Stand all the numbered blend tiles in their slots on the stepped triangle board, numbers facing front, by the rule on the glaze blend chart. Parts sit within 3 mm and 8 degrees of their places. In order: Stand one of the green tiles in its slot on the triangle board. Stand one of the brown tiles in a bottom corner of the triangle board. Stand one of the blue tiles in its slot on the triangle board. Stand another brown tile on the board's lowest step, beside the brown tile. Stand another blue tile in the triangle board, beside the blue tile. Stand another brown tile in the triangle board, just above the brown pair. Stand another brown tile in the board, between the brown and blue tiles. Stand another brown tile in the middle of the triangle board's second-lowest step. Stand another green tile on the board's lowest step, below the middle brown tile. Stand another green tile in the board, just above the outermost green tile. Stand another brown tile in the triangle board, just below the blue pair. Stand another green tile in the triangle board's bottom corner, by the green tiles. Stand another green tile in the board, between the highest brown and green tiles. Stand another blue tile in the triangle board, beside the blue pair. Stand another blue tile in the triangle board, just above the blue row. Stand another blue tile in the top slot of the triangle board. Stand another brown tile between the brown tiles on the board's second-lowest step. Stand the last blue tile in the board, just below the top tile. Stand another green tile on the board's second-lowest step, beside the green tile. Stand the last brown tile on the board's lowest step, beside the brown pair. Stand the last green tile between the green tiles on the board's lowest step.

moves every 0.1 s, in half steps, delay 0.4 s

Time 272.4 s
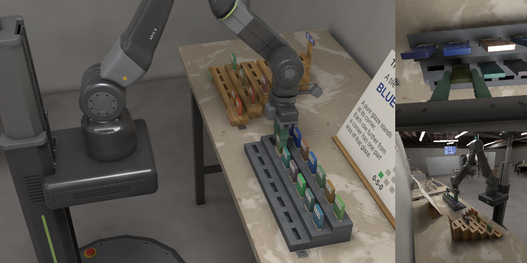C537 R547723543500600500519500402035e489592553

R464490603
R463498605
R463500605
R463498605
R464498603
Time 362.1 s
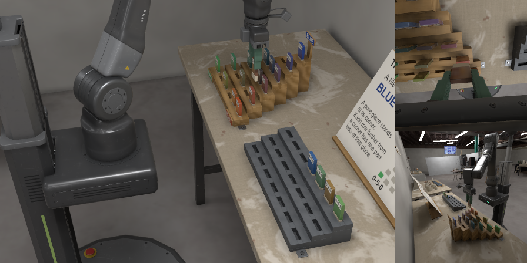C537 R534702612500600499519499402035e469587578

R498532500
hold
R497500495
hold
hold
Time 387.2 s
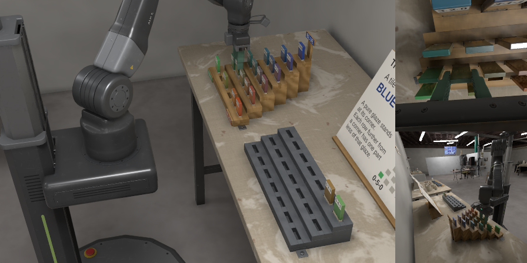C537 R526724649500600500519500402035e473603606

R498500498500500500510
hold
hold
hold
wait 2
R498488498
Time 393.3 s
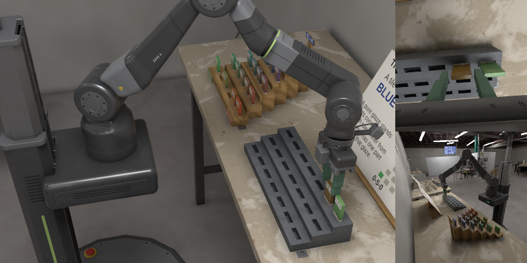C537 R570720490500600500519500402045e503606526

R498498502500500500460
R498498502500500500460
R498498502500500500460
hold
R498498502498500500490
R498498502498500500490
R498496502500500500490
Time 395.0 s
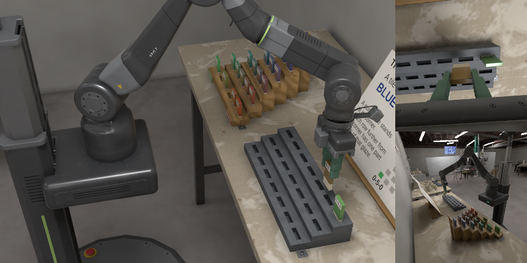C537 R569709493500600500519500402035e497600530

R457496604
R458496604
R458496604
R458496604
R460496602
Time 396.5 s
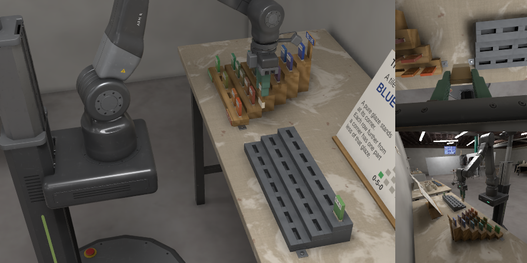C537 R536703577500600499519499402035e468583565

R460506600
R461522596
R464540589
R475562568
R483576544
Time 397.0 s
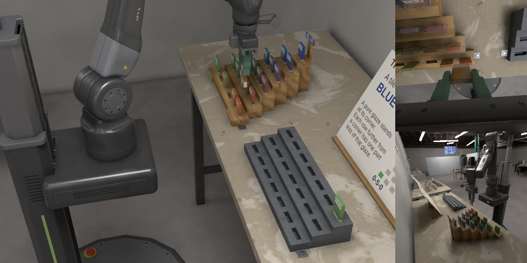C537 R526703605500600499519499402035e463583575

R492566519
R497544504
R498520498
R498506498
hold
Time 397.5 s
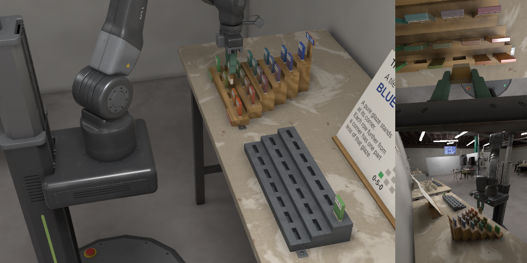C537 R518716626500600499519499402035e465590589

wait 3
R501498496
R501498494
hold
R499498496
hold
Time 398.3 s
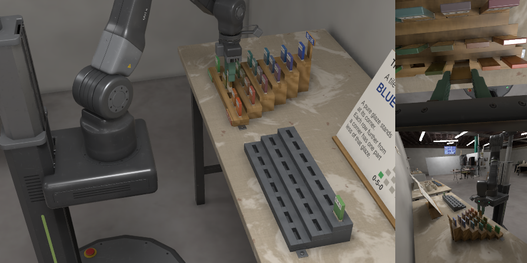C537 R517722627500600500519500402035e468592593

hold
R498508498
R498518500
R498524500
R498524498
R498524498
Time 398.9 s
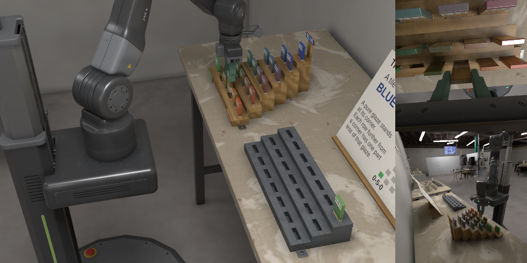C537 R518722626500600500519500402035e468592593

R498522498
R498518498
R498512498
hold
hold
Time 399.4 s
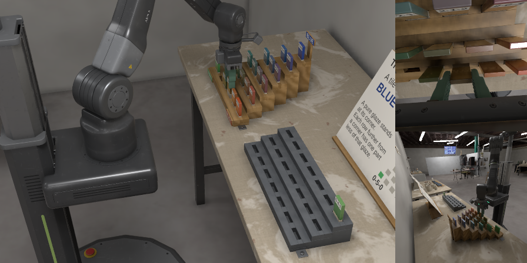C537 R517729626500600500519500402035e471595596

hold
R498500498500500498510
hold
hold
hold
hold
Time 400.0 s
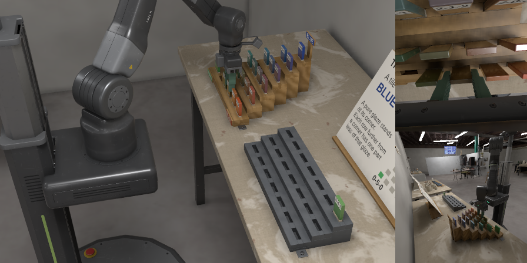C537 R517731626500600500519500402035e472597597

hold
R500488498
R500472498
R501448494
R503426486
R511426463
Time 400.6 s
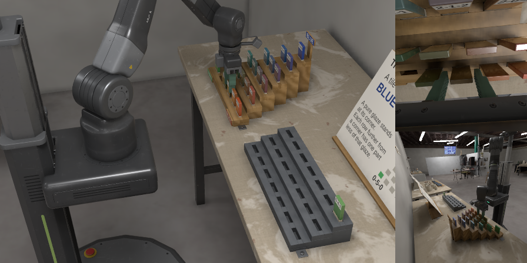C537 R517731626500600500519500402045e472597598

R522442431
R532464406
R539480395
R539490391
R538492389
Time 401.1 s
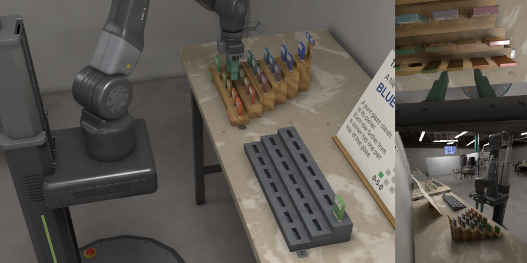C537 R519716621501600500519500402045e467590589

R537492391
R537492391
R539492391
R540492390
R539492391
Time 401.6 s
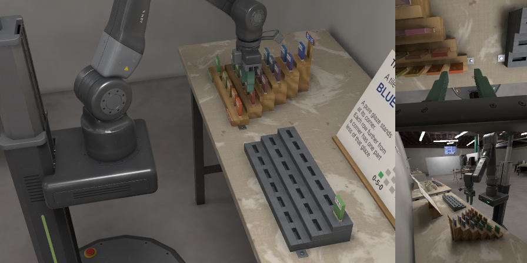C537 R529712596500600501519500402045e469585574

R539492391
R539492391
R539492391
R539490391
R539492391
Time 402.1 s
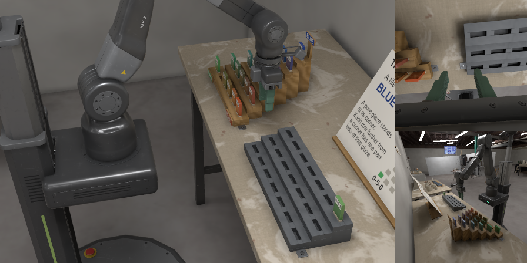C537 R540709564500600501519501402045e474585562

R539492391
R537492393
R537490393
R537492393
R539492393
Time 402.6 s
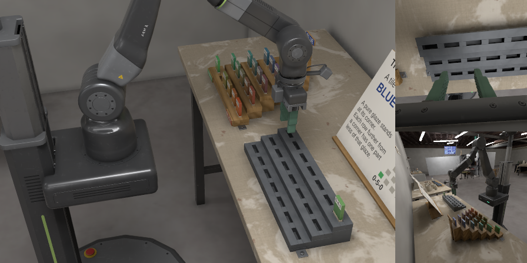C537 R551707535500600501519501402045e481588550

R539490393
R537490393
R537492393
R536502399
R532518408
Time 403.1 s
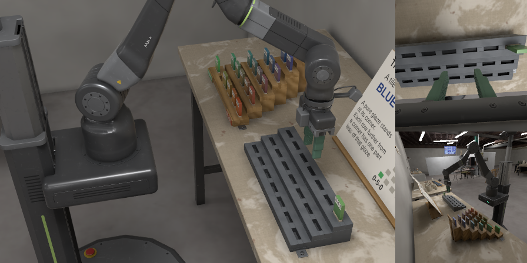C537 R562705506500600501519501402045e490594537

R523530431
R513534464
R504526489
R498512500
hold
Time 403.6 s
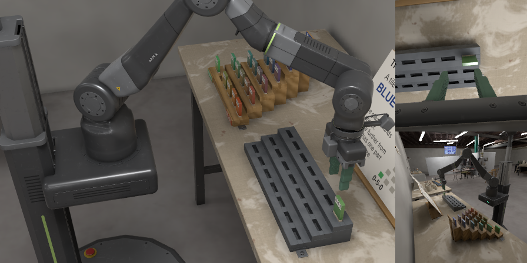C537 R572707479500600501519501402045e500604523

R498498502
hold
hold
hold
R497498506
hold
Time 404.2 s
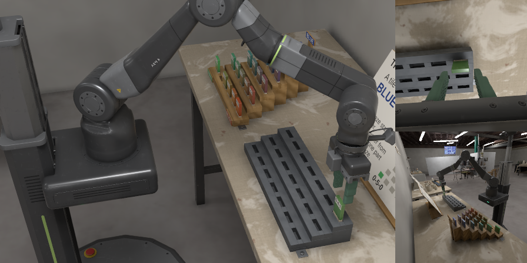C537 R573712476501600500519500402045e504609520

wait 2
R498510502
R496522501
R498534502
R498538502
R498532502
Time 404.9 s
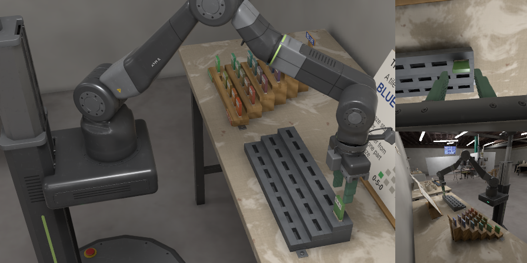C537 R573712477501600500519500402045e504608520

R498522502
R498510502
hold
hold
R498498502500498500460
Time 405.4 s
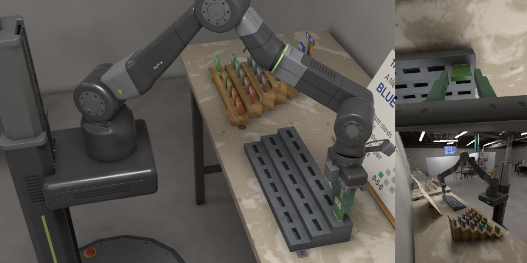C537 R573720477500600500519500402045e506612519

R498498502500498500460
R498498502500500500460
hold
hold
R498498502500500500464
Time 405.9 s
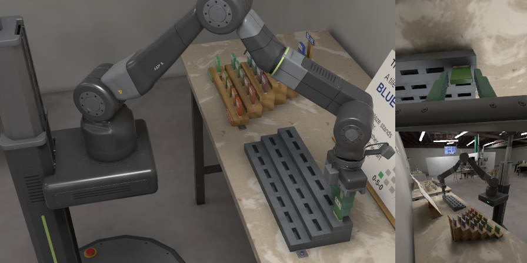C537 R573722477500600500520500402045e507612518

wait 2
R498488502
R498472502
R497450506
R493428513
R487426536
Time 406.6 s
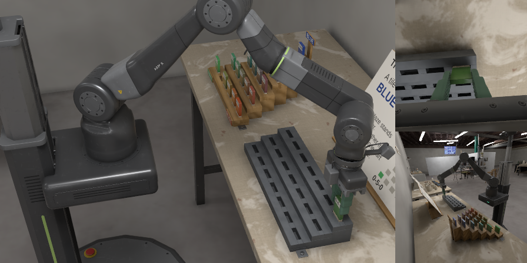C537 R573722477500600500520500402035e507613518

R476444571
R465470595
R461486605
R461494607
R461496608
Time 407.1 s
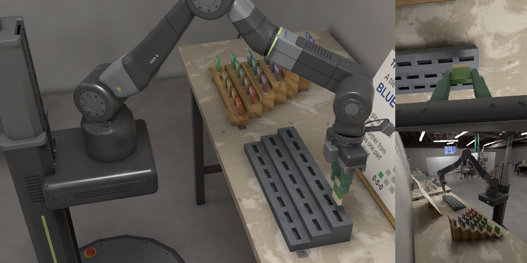C537 R571707482501600500520500402035e501605522

R461496609
R461496609
R461496609
R461496609
R463496609
